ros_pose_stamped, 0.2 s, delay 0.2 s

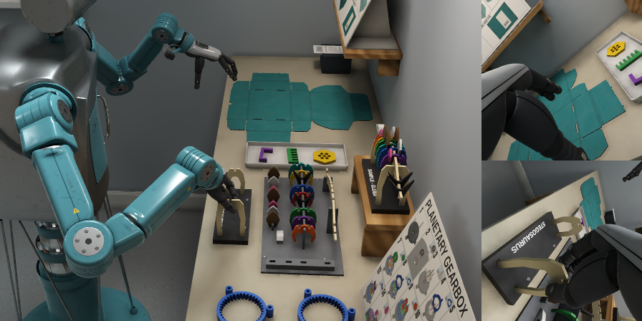R 468 -221 107, 46 -5 -89, 8 100 -2, 10, tips 15 35 124, 21 59 125, 4 59 126. L 471 307 187, 21 0 -98, -98 0 -21, 96, tips 15 12 123, 21 -106 124, 4 -106 125. Base. Camera 360 -1424 1013, 9 84 -54, 99 -11 0
right_pose: {position: {x: 0.4676, y: -0.2213, z: 0.1074}, orientation: {x: 0.038, y: 0.971, z: -0.017, w: 0.235}}
right_gripper: {position: 0.0097}
right_thumb: {thumb_x: 0.0150, thumb_y: 0.0346, thumb_z: 0.1243}
right_index: {index_x: 0.0214, index_y: 0.0594, index_z: 0.1253}
right_middle: {middle_x: 0.0037, middle_y: 0.0594, middle_z: 0.1255}
left_pose: {position: {x: 0.4710, y: 0.3075, z: 0.1871}, orientation: {x: -0.703, y: 0.704, z: -0.074, w: 0.072}}
left_gripper: {position: 0.0960}
left_thumb: {thumb_x: 0.0152, thumb_y: 0.0120, thumb_z: 0.1231}
left_index: {index_x: 0.0212, index_y: -0.1056, index_z: 0.1242}
left_middle: {middle_x: 0.0041, middle_y: -0.1062, middle_z: 0.1253}
base: {forward: 0.0000, left: 0.0000, turn_left: 0.000}

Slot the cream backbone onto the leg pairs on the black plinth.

right_pose: {position: {x: 0.4707, y: -0.2201, z: 0.1375}, orientation: {x: 0.049, y: 0.971, z: -0.017, w: 0.233}}
right_gripper: {position: 0.0111}
right_thumb: {thumb_x: 0.0149, thumb_y: 0.0327, thumb_z: 0.1242}
right_index: {index_x: 0.0214, index_y: 0.0608, index_z: 0.1255}
right_middle: {middle_x: 0.0037, middle_y: 0.0609, middle_z: 0.1255}
left_pose: {position: {x: 0.4710, y: 0.3075, z: 0.1870}, orientation: {x: -0.703, y: 0.704, z: -0.073, w: 0.072}}
